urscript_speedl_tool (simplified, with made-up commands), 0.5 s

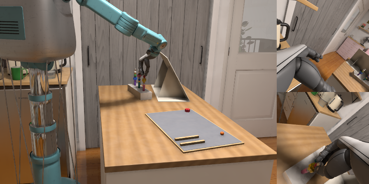R 43 305 1531, 0 100 0, -65 0 76, 10, tips 15 34 124, 24 58 126, 6 59 126. L -676 164 1769, 85 37 -38, -36 -12 -93, 96, tips 15 12 123, 21 -106 124, 4 -106 125. Base. Camera 463, 0 27 96, 100 -2 0

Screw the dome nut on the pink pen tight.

right: speedl(in_tool([0.001, -0.001, 0.002, 0.02, 0.00, 1.00]), a=5)
right: rq_move(255)
right: set_thumb([0.003, 0.025, -0.010])
right: set_index([-0.002, -0.011, -0.005])
right: set_middle([-0.002, -0.016, -0.007])
left: speedl(in_tool([0.000, 0.000, 0.000, 0.00, 0.00, 0.00]), a=5)
left: rq_move(0)
left: set_thumb([0.000, 0.000, 0.000])
left: set_index([0.000, 0.000, 0.000])
left: set_middle([0.000, 0.000, 0.000])
set_base([0.000, 0.000, 0.000])
